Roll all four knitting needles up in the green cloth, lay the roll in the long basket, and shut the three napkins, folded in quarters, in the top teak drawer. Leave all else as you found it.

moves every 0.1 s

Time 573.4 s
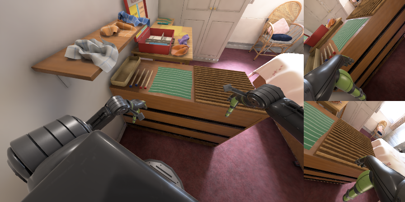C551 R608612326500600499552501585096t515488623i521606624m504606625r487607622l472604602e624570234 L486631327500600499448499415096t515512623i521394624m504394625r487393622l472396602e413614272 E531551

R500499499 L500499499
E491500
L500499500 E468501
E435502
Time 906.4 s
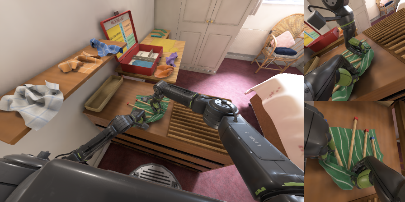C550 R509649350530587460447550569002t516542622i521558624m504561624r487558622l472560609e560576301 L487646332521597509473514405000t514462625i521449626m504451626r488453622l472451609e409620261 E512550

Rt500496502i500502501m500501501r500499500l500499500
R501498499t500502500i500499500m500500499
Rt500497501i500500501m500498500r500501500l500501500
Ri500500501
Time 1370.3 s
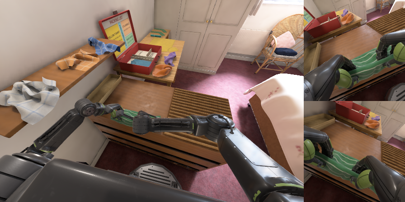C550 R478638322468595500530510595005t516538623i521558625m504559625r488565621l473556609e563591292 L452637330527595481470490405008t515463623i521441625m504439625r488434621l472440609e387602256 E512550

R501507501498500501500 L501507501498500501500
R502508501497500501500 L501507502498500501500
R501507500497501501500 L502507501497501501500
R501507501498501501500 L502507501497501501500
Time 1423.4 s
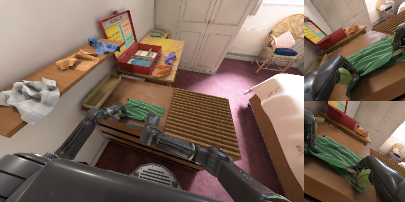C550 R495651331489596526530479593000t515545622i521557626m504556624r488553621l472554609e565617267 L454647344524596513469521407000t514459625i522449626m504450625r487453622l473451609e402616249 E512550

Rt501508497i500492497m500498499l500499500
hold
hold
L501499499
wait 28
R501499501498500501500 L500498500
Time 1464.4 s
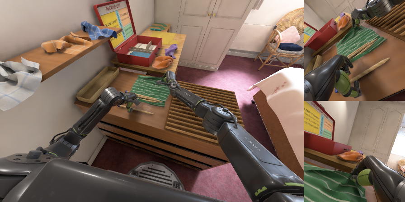C549 R521623414472571565525440576000t514542625i521551626m504549626r488547622l473549609e559584297 L469627346505600499471500404025t516481607i516425608m506456574r490460566l479461560e405612282 E512550

L500503499t500500498i500501499m501500500l500501500
L500503499t501496498i501506499
L500504499t502491497i501506499
L501504499t501496499i501505500m499500500
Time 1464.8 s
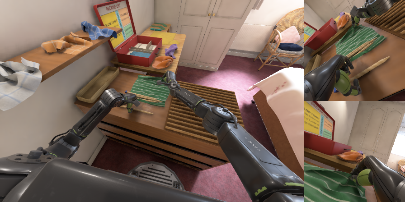C549 R521623414472571565525440576000t514542625i521551626m504549626r488547622l473549609e559584297 L469629346505600499471500404019t517477606i517430608m507456574r490460566l479462560e405612280 E512550

L501505499t500499500i500504500l500499500
L501506499i500503500
L501506499t500497500
L501505499t500496500i500501500
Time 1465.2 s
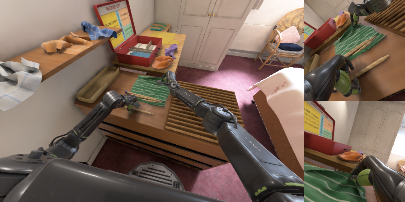C549 R521623414472571565525440576000t514542625i521551626m504549626r488547622l473549609e559584297 L469632346505600499471500404016t517475606i517433608m506457574r490460566l478461560e405613279 E512550

L500504499t500498500
L500503499t500499499i500504499m500500499r500500499l501500499
Lt500498500i500501500m501500500r499500500l501500500
Lt500498499i500503499
Lt501499500i500499500m500500501r500500501
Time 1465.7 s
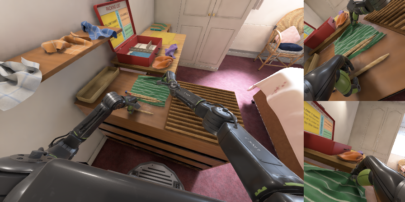C549 R521623414472571565525440576000t514542625i521551626m504549626r488547622l473549609e559584297 L469633346505600499471500404012t517473606i517435608m506457574r490460565l479461559e405613278 E512550

hold
Lt500500501i500500501
Lt500496501i500504501
Lt500495500i500505500
Li501506500
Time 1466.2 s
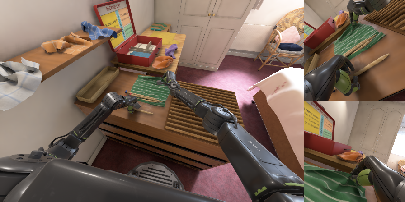C549 R521623414472571565525440576000t514542625i521551626m504549626r488547622l473549609e559584297 L469633346505600499471500404006t518468606i518438608m506457574r490460566l479461560e405613278 E512550

Li501506500
Lt500499500i501505500
Lt500498500i500506499
Lt500497500i500505499
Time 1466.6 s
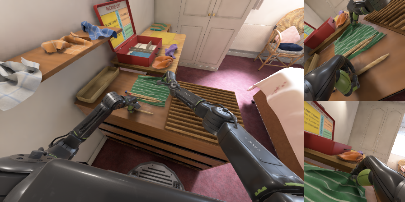C549 R521623414472571565525440576000t514542625i521551626m504549626r488547622l473549609e559584297 L469633346505600499471500404000t517466606i519445608m506457574r490460566l479461560e405613278 E512550

Lt500497500i501505500
Lt500497500
Lt500497500i500502500
Lt500497500
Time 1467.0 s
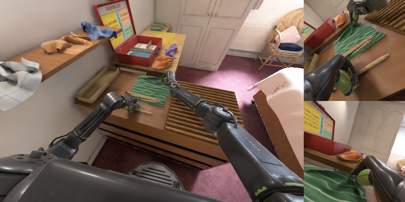C549 R521623414472571565525440576000t514542625i521551626m504549626r488547622l473549609e559584297 L469633346505600499471500404000t518462606i519449608m506457574r490460566l479461560e405613278 E512550

Lt500496500
Lt500495500
Lt500499499i500502499
Lt501498498i501503498m500500498r500499498l500500498
Lm500500497r500500497l500500497
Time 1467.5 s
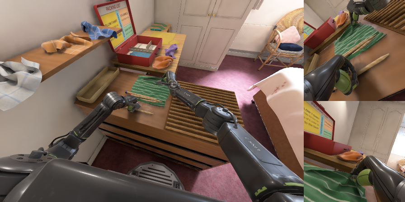C549 R521623414472571565525440576000t514542625i521551626m504549626r488547622l473549609e559584297 L469633346505600499471500404000t518460606i519449608m506457573r490460565l479461559e405613278 E512550

Lt500498499m500500497r500500497
Lt500498499m500500497r500500497l500500498
Lm500500497l500499498
L501498499r500499498
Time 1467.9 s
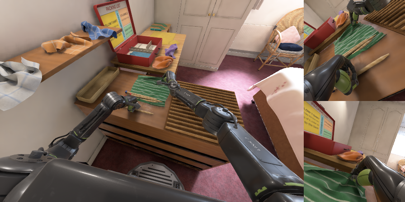C549 R521623414472571565525440576000t514542625i521551626m504549626r488547622l473549609e559584297 L469633346505600499471500404000t518460606i520449608m506457569r490460562l478460556e405613278 E512550

L501496499
L501493500
L501490500
L501489500
